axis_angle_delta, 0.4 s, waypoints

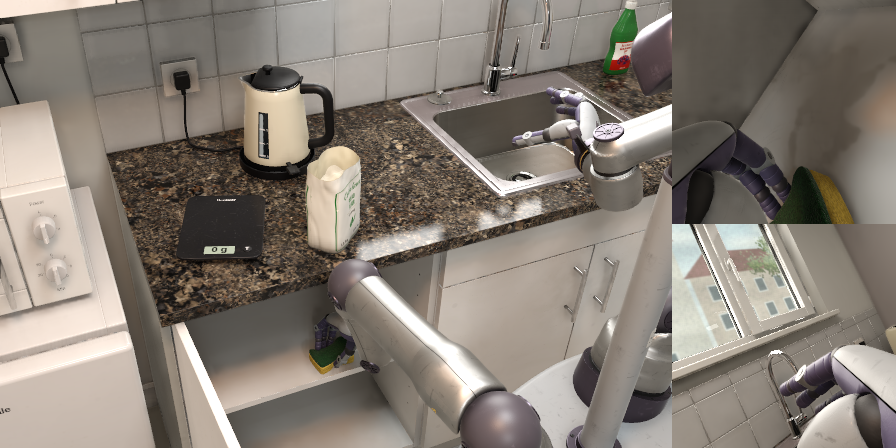R 353 -249 1185, 95 2 -32, 14 -92 37, 106, tips 16 -12 136, 28 115 137, 6 116 138, -18 116 134. L 616 28 549, 25 30 -92, -95 24 -18, 41, tips 16 -17 138, 25 -75 138, 6 -74 138, -13 -68 134. Camera -339 818 1826, 62 -52 -59, -64 -77 1

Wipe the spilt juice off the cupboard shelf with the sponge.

right position: 0.0 0.0 0.0
left position: 7.7 1.8 -0.1; rotation: -0.11 0.90 0.42 0.4; gripper: 2.7; thumb: 0.0 -0.7 -0.1; index: 0.0 0.4 -0.1; middle: 0.0 0.3 0.0; ring: 0.0 0.1 -0.1
